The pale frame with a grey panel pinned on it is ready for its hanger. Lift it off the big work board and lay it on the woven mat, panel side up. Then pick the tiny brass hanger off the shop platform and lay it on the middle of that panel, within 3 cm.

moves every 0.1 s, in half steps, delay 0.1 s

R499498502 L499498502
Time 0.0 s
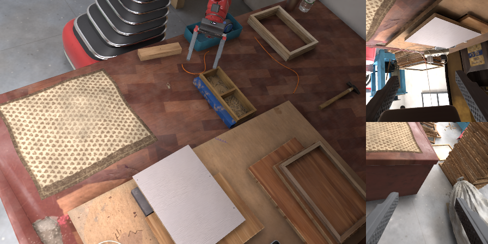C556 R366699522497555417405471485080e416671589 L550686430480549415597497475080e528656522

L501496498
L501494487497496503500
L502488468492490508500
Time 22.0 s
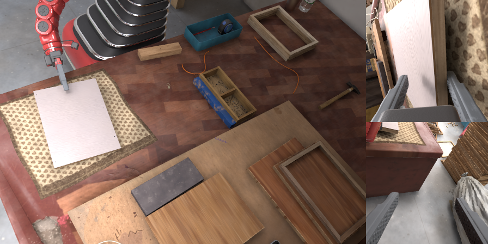C556 R366712523497555417405472485080e416683589 L434751435536555425477583550053e429686524

L491500522527502514500
L491492520519502510500
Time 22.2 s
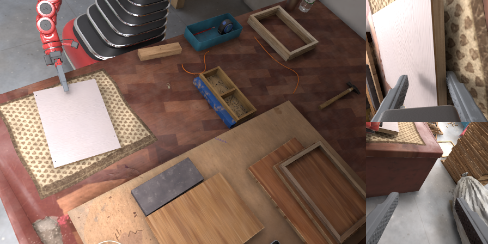C556 R366712522497555417405472485080e416683589 L433752437533564431473576558053e426683525

L494488515512500507500
L495490513
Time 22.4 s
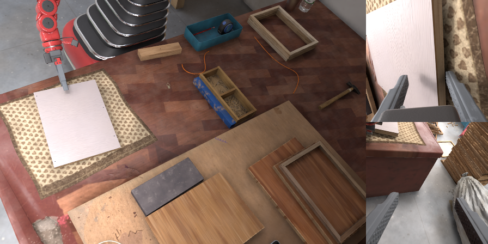C556 R366712523497555417405472485080e416683589 L432751438531569434471572563053e425680525

L497494507502500501503
L499494502500500500500
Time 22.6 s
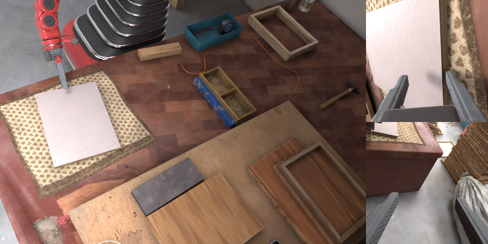C556 R366712523497555417405472485080e416683589 L432751440530571436470571564053e424679525

hold
hold
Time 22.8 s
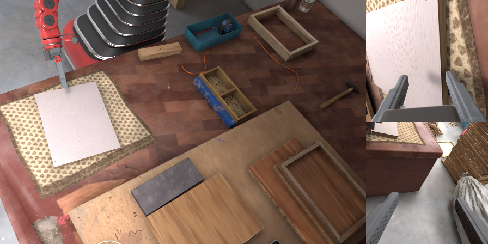C556 R366712523497555417405472485080e416683589 L431750440530571436470571564056e424679526

hold
hold
hold
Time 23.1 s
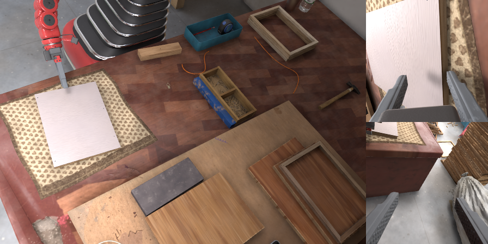C556 R366712523497555417405472485080e416683589 L432750440530571436470571564056e424679526

hold
hold
L500496500
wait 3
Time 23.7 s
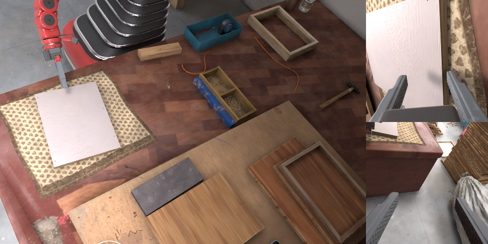C556 R366712523497555417405472485080e416683589 L431750440530571436470571564056e424679526

L506486502501496503500
L512472503502490505497
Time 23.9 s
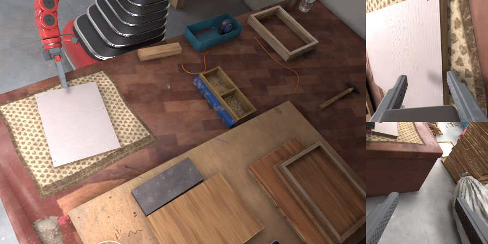C556 R366712523497555417405472485080e416683589 L431750440530571436470571564056e424679526

L531458498506482511500
L553454492507474514500
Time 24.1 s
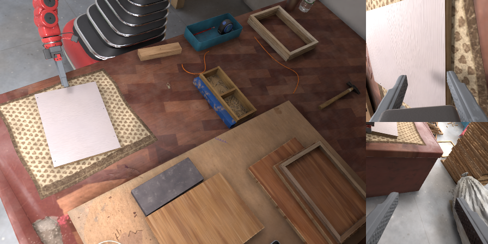C556 R366712523497555417405472485080e416683589 L433746440531573438465569564053e422675526

L579462483509466519495e499466461
L598474474509462519489e518488447
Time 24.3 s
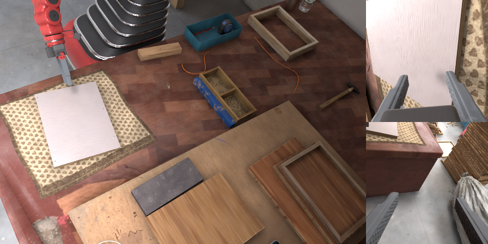C556 R366712523497555417405472485080e416683589 L437743439532575442458566562049e421672524

L606484465510462522500e528498429
L612490461510462522495e532498414
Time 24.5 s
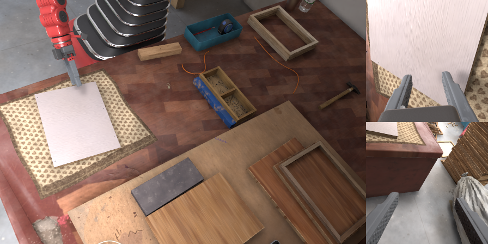C556 R366712523497555417405472485080e416683589 L446741436533579448447561559042e422670520

L617490459510462522500
L619490459510460522494
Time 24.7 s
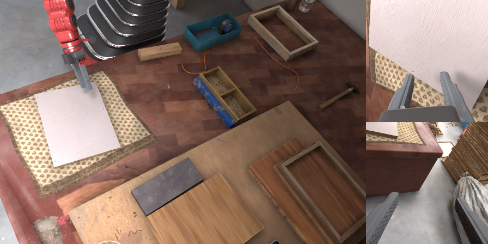C556 R366712522497555417405472485080e416683589 L458741432533583456434554553037e426670509

L619492461510460522500
L615494469512462523500
